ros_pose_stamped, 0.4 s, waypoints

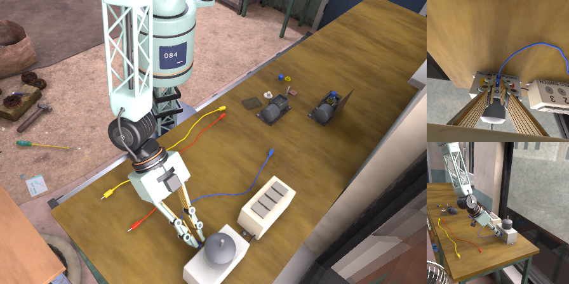R 921 -244 66, 62 25 -75, -37 93 0, 11. Base. Camera 1215 -423 885, -54 35 -77, 43 90 11
pose: {position: {x: 0.9211, y: -0.2437, z: 0.0664}, orientation: {x: -0.176, y: 0.918, z: 0.067, w: 0.349}}
gripper: {position: 0.0110}
base: {forward: 0.0000, left: 0.0000, turn_left: 0.000}

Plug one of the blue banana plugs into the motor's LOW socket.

pose: {position: {x: 0.9325, y: -0.2389, z: 0.0662}, orientation: {x: -0.175, y: 0.916, z: 0.069, w: 0.353}}
gripper: {position: 0.0000}
base: {forward: -0.0002, left: 0.0005, turn_left: 0.000}
